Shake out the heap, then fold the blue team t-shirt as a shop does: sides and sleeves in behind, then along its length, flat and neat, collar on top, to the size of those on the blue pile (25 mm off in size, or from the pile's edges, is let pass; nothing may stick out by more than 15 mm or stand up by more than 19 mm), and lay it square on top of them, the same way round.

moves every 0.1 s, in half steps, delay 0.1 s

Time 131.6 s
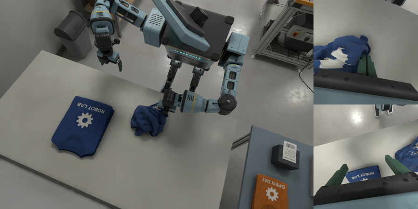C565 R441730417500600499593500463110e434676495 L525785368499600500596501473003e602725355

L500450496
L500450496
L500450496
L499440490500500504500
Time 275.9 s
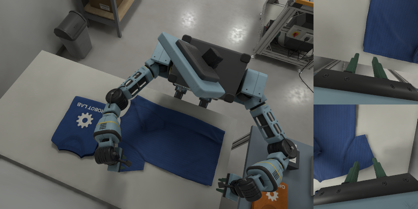C565 R465759283526597497489500401039e455723360 L590759255476597510536500593039e663726295

R473596476501478510500 L487598508497500490500
R475586477501480512500 L487586504497500490500
R485554488499486508500 L491552505
R495516495 L498518504
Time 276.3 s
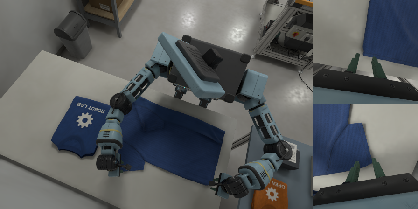C565 R459777279519598501504500400036e461728355 L588777257483598507536499593036e661733295

hold
hold
R500528498 L496526503
R498552498 L493550509
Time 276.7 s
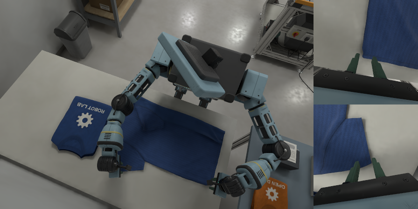C565 R459779279518598501507500400036e462728354 L588780257484598507536500593036e661733295

R500550500 L495548507
R500526500 L500528502
R502512500
hold
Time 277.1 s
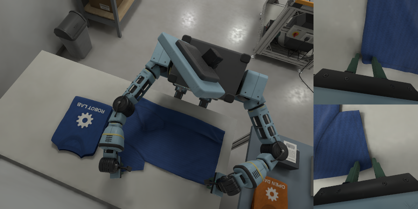C565 R459788278518598501507500400036e463732354 L587788258484598507536500593036e660737296

L500508500
hold
R500502500500500500494 L500508502500500500490
R500502502 L501506504
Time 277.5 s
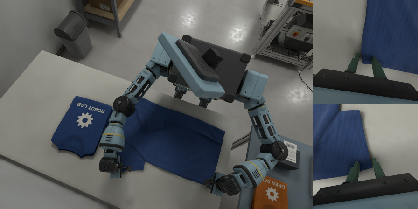C565 R459789279518598501507500400030e463732354 L587788258484598507536500593031e660737296

R500502504500500500490 L503506504500500500490
R499502506 L503506504
R499502506500500500497 L503506504500500500496
R499502506 L503504506
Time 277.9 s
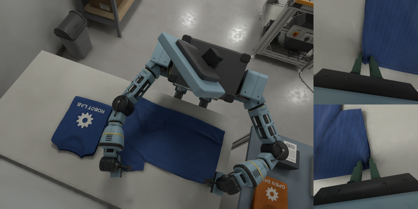C565 R459789280517598501507500400017e462732355 L587788259483598507537500593017e661737296

R499502506500500500493 L503504506500500498493
R499502506 L503504508
R499504506500500500497 L503504506500500500497
R499504506 L503504506
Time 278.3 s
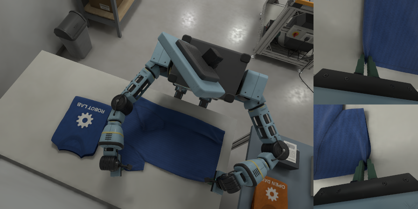C565 R459788281517599501507500400006e461733356 L587788261484599507537500593005e662737296

R499504506500500500495 L503502506
R499504506 L503502506
R499504506 L503502506500500500495
R499504506
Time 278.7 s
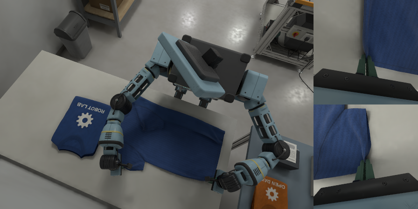C565 R459788282517599500507499400003e459733358 L588788262484598506537500593003e663737297

hold
hold
hold
R501484504 L502492502
R503466508 L503482504
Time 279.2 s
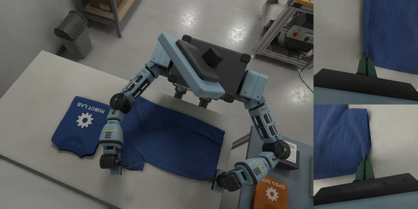C565 R459788282517599501507499400003e458734359 L588788262483598506537500593003e664737297

R503454508 L503474506
R503454508 L501474508
R503452508 L501476506
R503458508 L503478504
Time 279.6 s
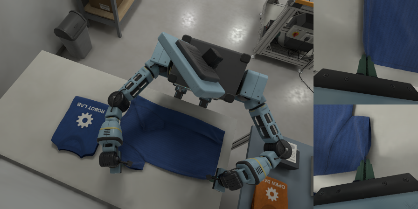C565 R459780284517599501507499400003e456731361 L589783263484598506536500593003e665735297

R501474506 L501484504
R500490502
hold
hold
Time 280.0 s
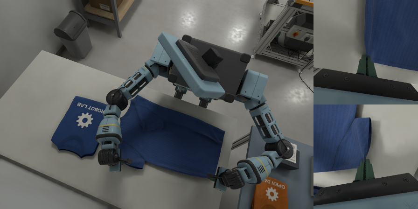C565 R459774286517599501507500400003e454728362 L589780264484598506537500593003e665734297

hold
hold
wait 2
R510484519500506496500 L503496506
R517466540501510494500 L506492513
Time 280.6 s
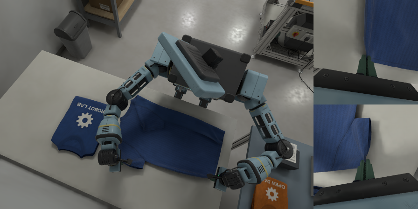C565 R459774285517599501507500400003e454728361 L589780264484598506537500593003e665734297

R520458549501512494500 L508488517
R522458547501512494500 L506488517
R522458547501512492500 L506488515
R520458547501512492500 L506490515
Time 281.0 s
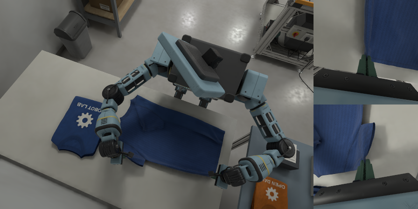C565 R464766295521598499499499400003e447728370 L590778267484598506537500593003e668733298

R520458547501512494500 L506488515
R520462547501512494500 L506490515
R524474551501514494500 L506494515498500500500
R525486556499518494500 L508498517496500501500
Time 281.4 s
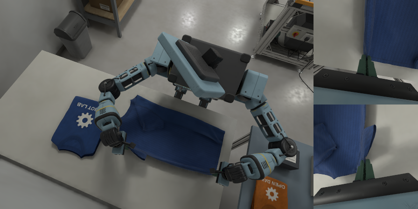C565 R468757305525597497490500401003e442727378 L592776271484598506537500593003e670733299

R525492557499520496500 L508498517496500501500
R525492559500520496500 L506498517496500503500
R525492557500520496500 L506498515494500503500
R525492557501520494500 L508498515494500501500
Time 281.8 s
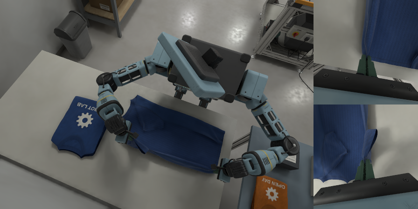C565 R473754317527596493476499403003e437728390 L593775274482598503536504593003e674732301

R525490557499520496500 L508500517496500501500
R523492555499518496500 L506500515496500501500
R516494534 L503500508496500501500
R507498511502504498500
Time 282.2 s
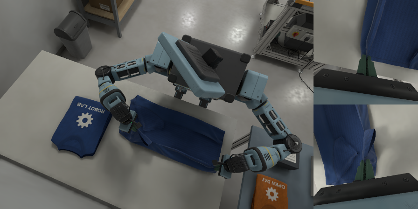C565 R479752329528595488462499407003e433728401 L595775278481598499536508593003e677732303

hold
hold
hold
R498500500
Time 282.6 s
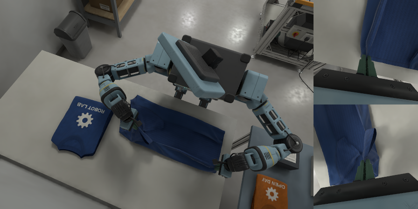C565 R480752331529595488461500408003e433727402 L595775278481598498536509593003e678732303

R497500496 L499500496 B498500500
R497500492 L497500492e497492496 B496500500
R497500490 L495498489 B494500500
R494500487 L496498487 B493500500
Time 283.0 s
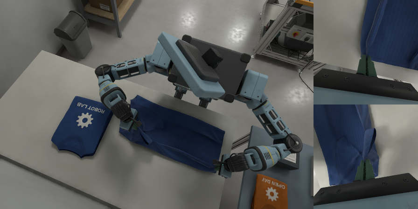C565 R480752330529595488461501408003e434728402 L595775278481598499536509593003e677731304

R492500483 L494500483 B491500500
R492500481 L493502479 B489500500
R493498479 L491500477 B488500500
R491498477 L491498477 B487500500
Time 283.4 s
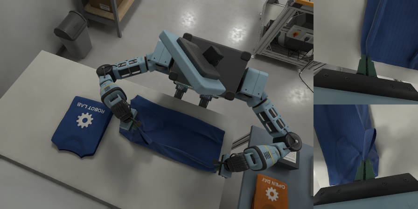C565 R479752330529595488461501408003e436728403 L595775278481598499536508593003e677731306

R489500472 L489500474 B486500500
R489502472 L489502472 B485500500
R489500472 L490500471 B485500500
R488500470 L488500470 B484500500
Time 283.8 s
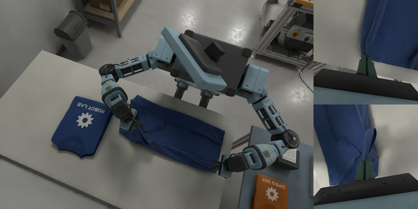C565 R479752330529595488461501408003e439728404 L595775278481598499536508593003e675732309

R486500468 L488500468 B483500500
R488500468498500502500 L488500470 B483500500
R490498471 L488498470 B484500500
R490500471 L488500470 B485500500
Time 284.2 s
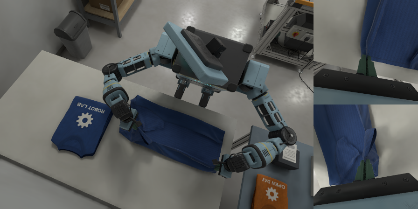C565 R479752331529595488461500408003e444729406 L595775278481598499536508593003e673732314

R488500470500502500500 L490502471 B485500500
R489500472 L489500474 B486500500
R491498477 L491500477 B487500500
R491500477 L491500477 B488500500
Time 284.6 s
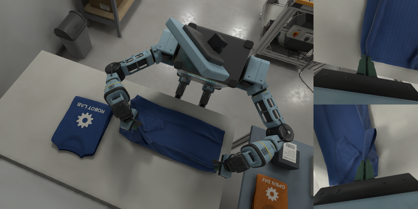C565 R479752330528595488460500408003e448728407 L595775278481598499536508593003e671732317

R491502479 L491500479 B489500500
R492500483 L492500481 B490500500
R494500485 L494500485 B492500500
R495500489 L497500490 B494500500
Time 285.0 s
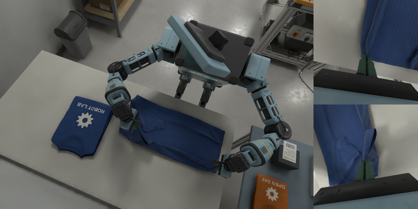C565 R479752331528595488460500408003e451728408 L595775278481598499536508593003e669732321

R497500492 L497500492 B496500500
hold
L498500498
hold
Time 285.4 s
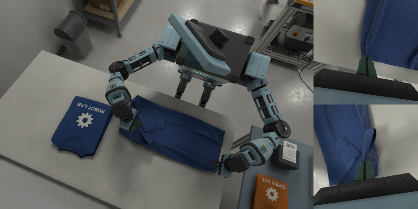C565 R479752331528595488460500408003e453727408 L595775278481598498536509593003e668732322

hold
hold
hold
R511512524500510502500 L503504506496500501500
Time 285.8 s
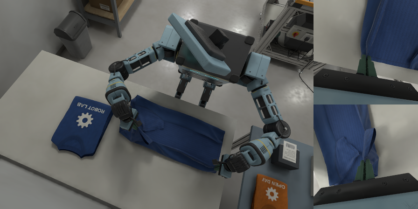C565 R479752330528595487460500408003e452727408 L595775278481598498536509593003e668732322

R522524547502518502500 L506508515492500503500
R525528557502520502500 L510510519489500505500
R525528557502520502500 L508508519487500504500
R525530557502520502500 L508510517489500505500
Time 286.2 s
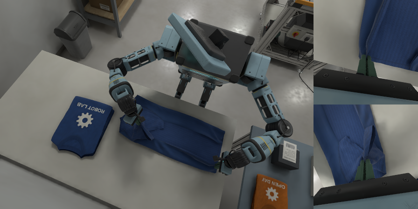C565 R484757340525596485450499414003e449730416 L596776280478597492536515592003e672733324

R525530557504522500500 L508510519489500505500
R525528557504522500500 L508508517489500505500
R525530556504520502500 L508510517489500505500
R522538553503516504500 L506512515489500505500
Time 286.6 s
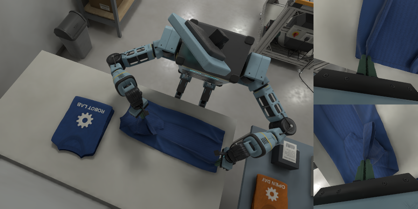C565 R489763352520596483436500423003e446732427 L597778284475596484535524591003e679734327

R520550551505514505500 L506514513489500505500
R520554549505512505500 L506516513490500503500
R520552547505512505500 L506516513490500503500
R520552549505512505500 L506516513489500505500
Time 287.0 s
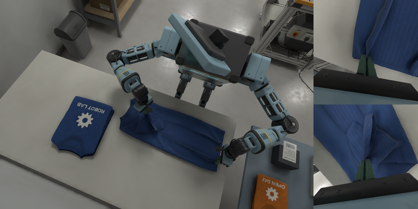C565 R494774363515598485429500430003e445734435 L599781287473593477534532588003e684735330

R519548545505512505500 L504514513491500505500
R513530528 L503510508
R503512510 L502504502498500502500
hold
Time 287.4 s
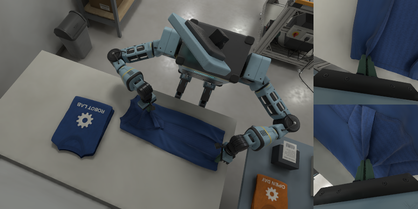C565 R497782370511598487425500434003e445737439 L600784289470591472533537587003e688737332

hold
hold
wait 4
R501502504493502507500 L501500504494500501500
R501506510488502515500 L505502509490500503500
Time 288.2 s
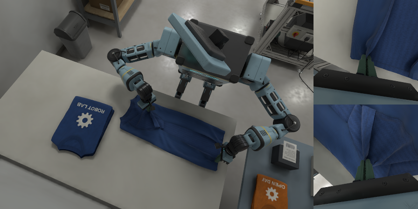C565 R497782370511598486425499434003e445737440 L600784289470591472533538586003e688737333

R502508514486500518500 L507504511487500504500
R501508512486500518500 L507504511487500504500
R499508512486500518500 L505504511489500505500
R499506510488500515500 L505504511489500505500
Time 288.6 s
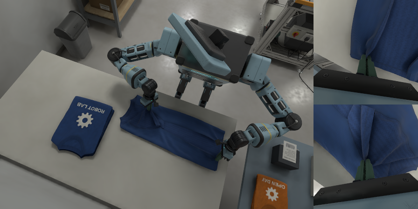C565 R497784373498597476426482436003e445737442 L601785292467587464532546583003e692737335

R500502504493500509500 L503502506
hold
hold
hold
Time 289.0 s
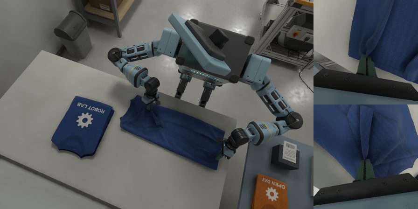C565 R497784374492596472427475436003e445738443 L602785293466585461531550581003e694737337

R500500500500500500510 L500498500500500500510
R500498500500500500521 L500496500500500500519
L500496500
R500496500500502498500 L500496500
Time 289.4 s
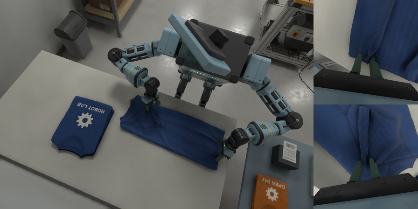C565 R497784374492596472427475436024e445738442 L602785293466585461531550581022e694737337

R496488500499514494500 L503488504
R492480499499526490500e495482505 L507480507
R492476499499530488500 L509478509
R492476497497532488500 L507478509500500500503
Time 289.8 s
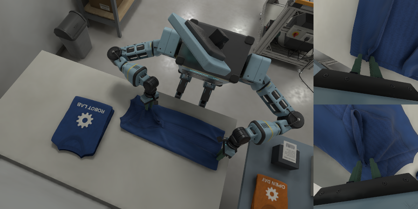C565 R496781374494596472418479446024e445736443 L603782294466585461531550581022e695736338

R492476497497532488500 L507478507
R490476499497532488500 L507476507
R490476499498532486500 L507478509
R492476497498532486500 L507478509
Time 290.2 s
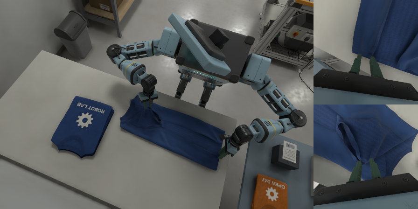C565 R494776373497596472406487468024e444733445 L604777296466585460531550581025e697734339

R490476497499532488500 L507478509
R490476499499530488500 L509478507
R492476499497530488500 L509478507500500500503
R492476497497530488500 L507478509
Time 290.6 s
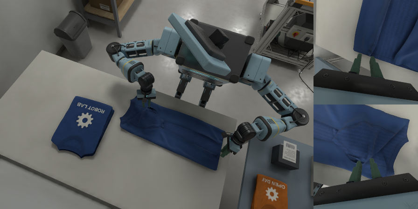C565 R492770373500596471400497491024e444731447 L606772297466585461531550581026e698731339

R494486499499518492500 L503486504
R498496500500506498500
hold
hold
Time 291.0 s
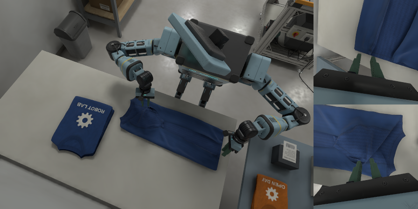C565 R491768373501595470400501502024e444729449 L607770298466585460531550581028e699730340

hold
hold
R503510492506512499500
R504520484512522497497
R504524480515526496500
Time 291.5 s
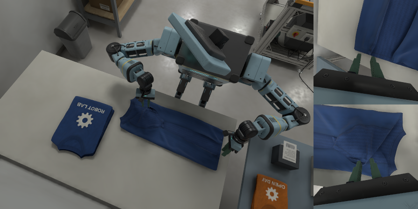C565 R492769372500596473400502508024e444731446 L607770298466585460531550581028e699730340

R506524481514528498500
R508524483514528498500
R506524483515528496500e512518455
R506524483515528496500e511514459
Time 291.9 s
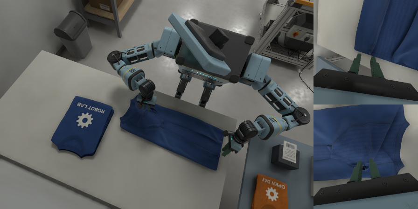C565 R493775368498599484404503528021e446737435 L607770298466585460531550581028e699730340

R506522483514528498497
R508522483514526498500
R508524485512524497500
R509526495508516497500
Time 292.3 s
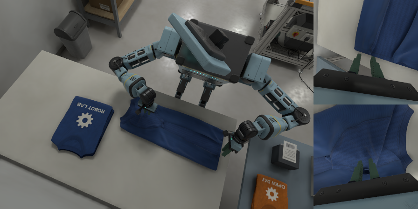C565 R495780364499600496412501547018e449740427 L607770298466585460531550581028e699730340

R509526507
R508528513
R510526515
R512516516
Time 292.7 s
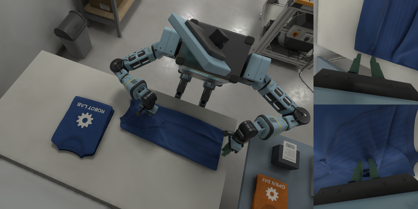C565 R496786365500600498414500552018e450743426 L607770298466585460531550581028e699730340

R514504518
R514500520
R513500522
R514502520
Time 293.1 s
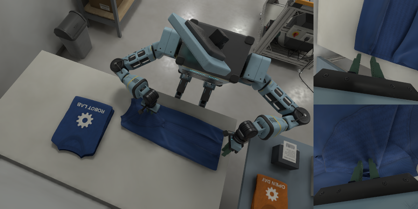C565 R499787369499600498414500552018e450744427 L607770298466585460531550581028e699730340

R514500520
R514500520
R514500520
R514502520
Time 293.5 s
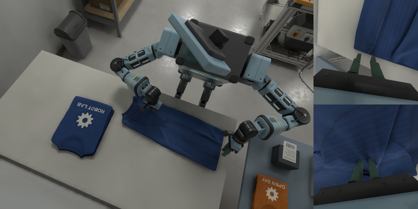C565 R502787373499600498414500552018e450745429 L607770298466585460531550581028e699730340

R514500520
R514500520
R514496516500500500505
R520472500498494500500
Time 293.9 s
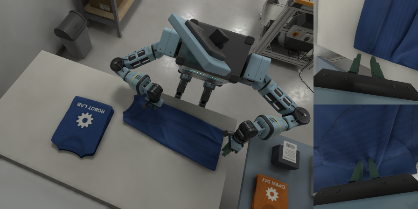C565 R505787378499600498414500552018e450745430 L607770298466585460531550581028e699730340

R524444483496488501507e504472450
R525430473496484501500e502448438
R527430473498484502505e502434436
R527432473498484502500e503434442
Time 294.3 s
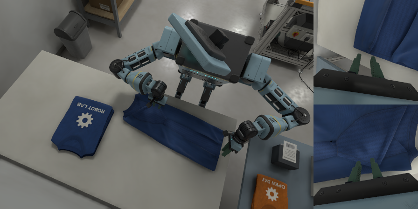C565 R510775374499600495410501544032e450740422 L607770298466585460531550581028e699730340

R523436475496486501500e506434452
R514460484e503456474
R507486495
R500500500500500500500
